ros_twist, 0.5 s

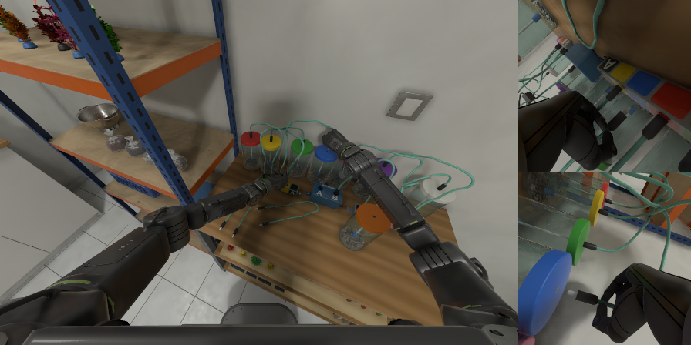R 690 -293 243, 85 -40 -34, 48 85 23, 0, tips 15 30 90, 16 44 92, 6 38 53, -8 36 47, -18 35 43. L 637 -100 96, 97 -24 -7, 25 95 18, 0, tips 15 -30 91, 16 -44 93, 6 -38 53, -9 -37 47, -19 -36 42. Base. Head 0 49. Camera 133 -2 672, 66 0 -75, 0 -100 0

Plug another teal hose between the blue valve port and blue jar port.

right_twist: {linear: {x: -0.001, y: -0.001, z: -0.009}, angular: {x: 0.00, y: -0.02, z: 0.00}}
right_gripper: {position: 0.000}
right_thumb: {thumb_x: 0.000, thumb_y: 0.000, thumb_z: 0.000}
right_index: {index_x: 0.000, index_y: 0.000, index_z: 0.000}
right_middle: {middle_x: 0.000, middle_y: 0.000, middle_z: 0.000}
right_ring: {ring_x: 0.000, ring_y: 0.000, ring_z: 0.000}
right_little: {little_x: 0.000, little_y: 0.000, little_z: 0.000}
left_twist: {linear: {x: 0.001, y: 0.000, z: -0.009}, angular: {x: 0.01, y: 0.01, z: 0.00}}
left_gripper: {position: 0.000}
left_thumb: {thumb_x: 0.000, thumb_y: -0.001, thumb_z: -0.001}
left_index: {index_x: 0.000, index_y: -0.002, index_z: -0.001}
left_middle: {middle_x: 0.000, middle_y: 0.000, middle_z: 0.000}
left_ring: {ring_x: 0.000, ring_y: 0.000, ring_z: -0.002}
left_little: {little_x: 0.000, little_y: 0.000, little_z: 0.000}
cmd_vel: {linear: {x: 0.000, y: 0.000}, angular: {z: 0.000}}
head: {pan: 0.00, tilt: 0.00}
